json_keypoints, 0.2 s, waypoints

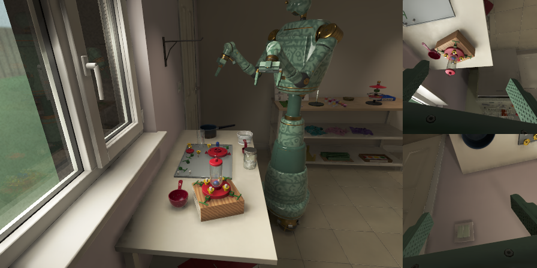R 500 -329 1310, 37 -29 -88, 52 85 -5, 110. L 506 277 1310, 42 30 -86, -55 84 2, 110. Base. Camera 1332 1293 1525, -36 -86 -37, -92 40 -4
{"right": {"points": [455.0, -295.2, 1415.8, 465.5, -384.6, 1313.3, 533.7, -274.2, 1306.3]}, "left": {"points": [455.7, 241.2, 1412.9, 470.9, 331.4, 1311.6, 542.1, 222.7, 1308.8]}, "base": [0.0, 0.0, 0.000]}

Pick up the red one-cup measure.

{"right": {"points": [455.0, -294.6, 1415.9, 465.5, -384.1, 1313.5, 533.7, -273.7, 1306.4]}, "left": {"points": [455.8, 241.8, 1412.8, 470.9, 332.0, 1311.5, 542.1, 223.2, 1308.7]}, "base": [6.5, 8.4, 0.004]}
